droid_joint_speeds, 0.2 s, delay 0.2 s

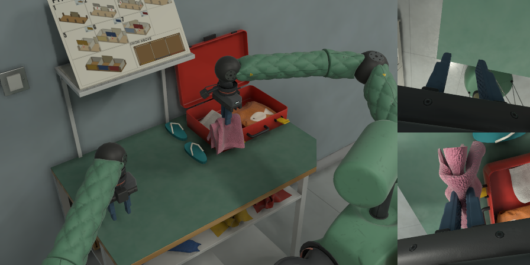R joints 110 34 -93 101 -75 93 -23, 756 -62 1001, 4 0 -100, 100 1 4, 9. L joints 107 75 -93 120 101 -100 46, 616 433 942, 0 0 -100, 1 -100 0, 37. Torso joints 462. Camera -408 791 1978, 69 -43 -58, -55 -83 -3

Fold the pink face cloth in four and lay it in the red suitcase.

[-0.02, 0.20, 0.01, -0.13, -0.14, 0.03, -0.33, 0.96, 0.00, 0.00, 0.00, 0.00, 0.00, 0.00, 0.00, 0.66, 0.000]
